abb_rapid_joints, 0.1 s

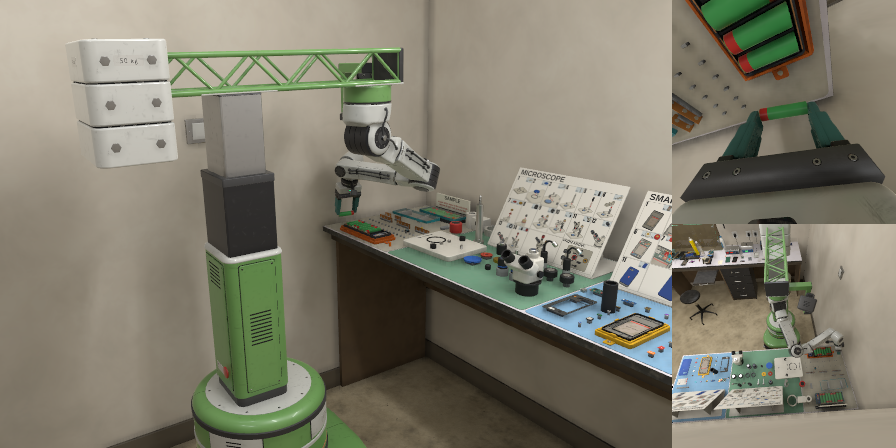R joints -13 62 -96 107 49 -79 42, 565 515 65, 6 32 -94, -99 17 -1, 64. Torso joints 400. Base. Camera -643 -1449 671, 49 83 -28, 86 -51 -3
MoveAbsJ [-13.3,62.0,-95.5,107.3,48.7,-79.0,41.8], vmax, fine, tool0;
g_MoveTo 63.9;
Set_torso [399.5];
Set_base [0.0,0.0,0.0];

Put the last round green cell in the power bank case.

MoveAbsJ [-9.2,66.8,-96.5,110.2,60.3,-76.1,19.3], vmax, fine, tool0;
g_MoveTo 59.0;
